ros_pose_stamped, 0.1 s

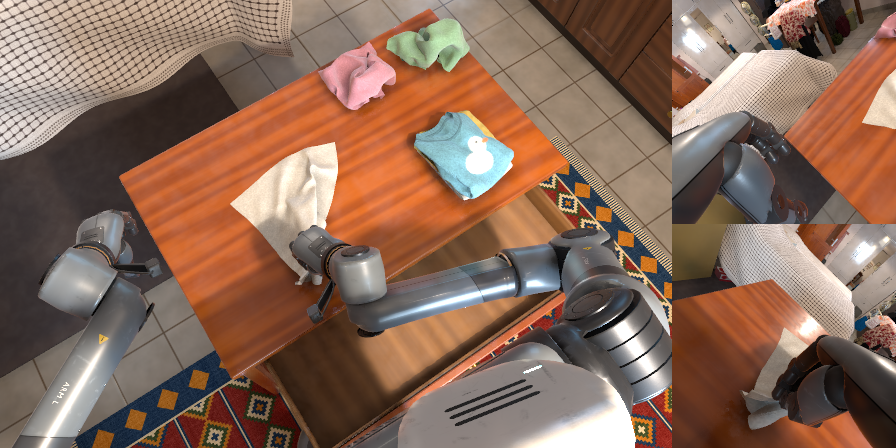R 429 -29 843, 1 0 -100, 98 20 1, 0, tips 14 52 119, 24 52 123, 6 57 125, -13 51 121. L 566 233 972, 1 0 -100, -98 21 -1, 56, tips 16 -11 123, 27 -83 125, 6 -83 125, -16 -83 121. Base. Camera 143 74 1834, 32 -17 -93, -50 -87 -1
right_pose: {position: {x: 0.4294, y: -0.0285, z: 0.8426}, orientation: {x: 0.633, y: 0.774, z: 0.001, w: 0.005}}
right_gripper: {position: 0.0000}
right_thumb: {thumb_x: 0.0140, thumb_y: 0.0516, thumb_z: 0.1188}
right_index: {index_x: 0.0240, index_y: 0.0523, index_z: 0.1227}
right_middle: {middle_x: 0.0056, middle_y: 0.0567, middle_z: 0.1248}
right_ring: {ring_x: -0.0129, ring_y: 0.0511, ring_z: 0.1212}
left_pose: {position: {x: 0.5661, y: 0.2333, z: 0.9716}, orientation: {x: -0.628, y: 0.778, z: -0.004, w: 0.001}}
left_gripper: {position: 0.0560}
left_thumb: {thumb_x: 0.0163, thumb_y: -0.0107, thumb_z: 0.1233}
left_index: {index_x: 0.0268, index_y: -0.0830, index_z: 0.1246}
left_middle: {middle_x: 0.0056, middle_y: -0.0834, middle_z: 0.1248}
left_ring: {ring_x: -0.0158, ring_y: -0.0832, ring_z: 0.1213}
base: {forward: 0.0000, left: 0.0000, turn_left: 0.000}

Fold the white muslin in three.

right_pose: {position: {x: 0.4238, y: -0.0425, z: 0.8427}, orientation: {x: 0.619, y: 0.785, z: 0.001, w: 0.005}}
right_thumb: {thumb_x: 0.0210, thumb_y: 0.0698, thumb_z: 0.1088}
right_index: {index_x: 0.0232, index_y: 0.0393, index_z: 0.1164}
right_middle: {middle_x: 0.0056, middle_y: 0.0463, middle_z: 0.1194}
right_ring: {ring_x: -0.0131, ring_y: 0.0515, ring_z: 0.1212}
left_pose: {position: {x: 0.5681, y: 0.2186, z: 0.9646}, orientation: {x: -0.652, y: 0.758, z: -0.002, w: 0.005}}
left_gripper: {position: 0.0570}
left_thumb: {thumb_x: 0.0164, thumb_y: -0.0106, thumb_z: 0.1233}
left_index: {index_x: 0.0268, index_y: -0.0837, index_z: 0.1246}
left_middle: {middle_x: 0.0056, middle_y: -0.0836, middle_z: 0.1249}
left_ring: {ring_x: -0.0158, ring_y: -0.0838, ring_z: 0.1213}
